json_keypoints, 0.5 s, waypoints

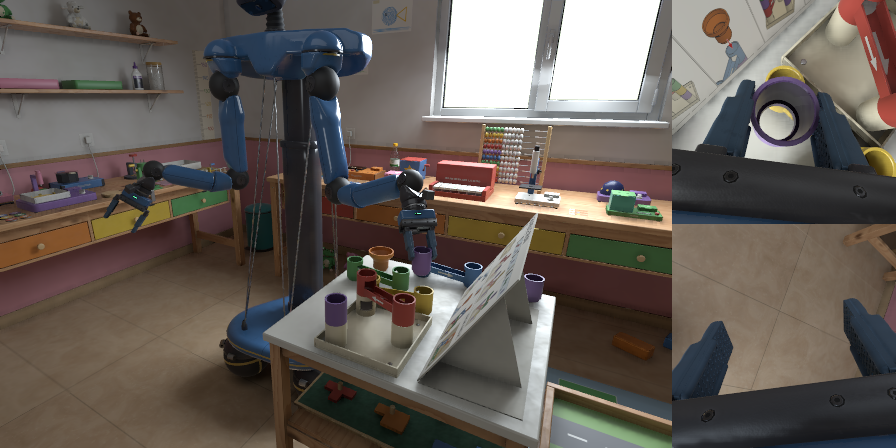R 453 -430 104, 53 -31 -79, 41 -72 56, 94. L 361 658 145, 60 36 -71, 51 -86 -1, 48. Base. Camera 1299 874 543, -85 -42 -32, -45 89 0
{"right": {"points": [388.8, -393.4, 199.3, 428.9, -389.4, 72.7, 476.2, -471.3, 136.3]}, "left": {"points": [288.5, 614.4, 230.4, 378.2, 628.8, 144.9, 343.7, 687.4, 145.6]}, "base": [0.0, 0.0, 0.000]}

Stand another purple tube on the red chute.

{"right": {"points": [389.0, -393.4, 199.1, 429.1, -389.3, 72.5, 476.4, -471.2, 136.1]}, "left": {"points": [372.6, 538.5, 288.4, 461.7, 549.9, 203.7, 436.3, 602.0, 203.7]}, "base": [0.1, 0.0, 0.000]}
